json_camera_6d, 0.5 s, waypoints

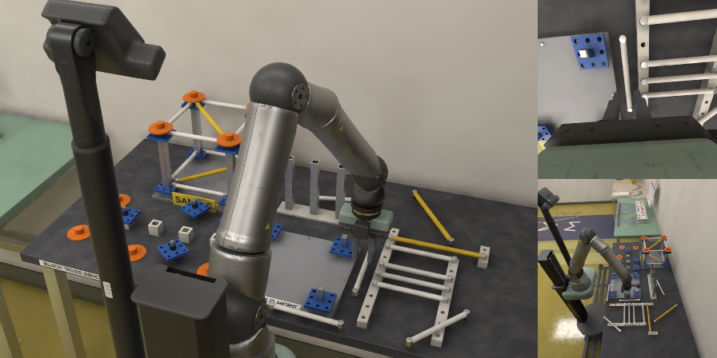R 215 173 1493, 2 84 54, 94 17 -30, 24. Base. Camera 1032, -2 -84 -54
{"arm": {"position": [0.215, 0.173, 1.493], "rotation": [0.350, -0.509, 0.786, 0.937, 0.174, -0.304], "gripper": 0.024}, "base": [0.000, 0.000, 0.000]}

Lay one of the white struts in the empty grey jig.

{"arm": {"position": [0.221, 0.190, 1.519], "rotation": [0.342, -0.518, 0.784, 0.940, 0.169, -0.297], "gripper": 0.024}, "base": [0.000, 0.000, 0.000]}
